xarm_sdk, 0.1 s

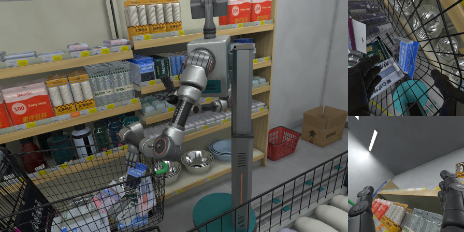R 347 8 1186, 48 42 77, -9 -85 52, 126, tips 0 -75 145, 23 74 147, 0 74 147, -23 74 147. L 495 194 796, 26 -21 -94, -7 -98 20, 100, tips 0 60 145, 23 -58 147, 0 -58 147, -23 -58 147. Base. Camera -114 1217 1518, 29 -88 -38, -96 -27 -10
right.set_servo_cartesian([346.7, 8.0, 1186.4, 33.8, -21.7, 160.1])
right.set_gripper_position(850)
right.move_thumb(0.0, -75.4, 145.1)
right.move_index(23.0, 73.7, 146.7)
right.move_middle(0.0, 73.7, 146.7)
right.move_ring(-23.0, 73.7, 146.7)
left.set_servo_cartesian([494.7, 193.8, 795.8, 168.1, -15.6, -0.7])
left.set_gripper_position(676)
left.move_thumb(0.0, 59.7, 145.2)
left.move_index(23.0, -58.2, 146.8)
left.move_middle(0.0, -58.2, 146.8)
left.move_ring(-23.0, -58.2, 146.8)
base.move(0.0, 0.0, 0.0)

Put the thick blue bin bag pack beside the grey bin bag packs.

right.set_servo_cartesian([346.6, 7.9, 1186.4, 33.8, -21.7, 160.2])
right.move_thumb(0.0, -75.3, 145.1)
right.move_index(23.0, 73.6, 146.8)
right.move_middle(0.0, 73.6, 146.8)
right.move_ring(-23.0, 73.6, 146.8)
left.set_servo_cartesian([494.9, 193.9, 793.0, 168.2, -15.7, -0.6])
left.set_gripper_position(673)
left.move_thumb(0.0, 59.5, 144.6)
left.move_index(23.0, -58.5, 146.1)
left.move_middle(0.0, -58.5, 146.1)
left.move_ring(-23.0, -58.5, 146.1)
base.move(-0.2, -0.2, 0.0)
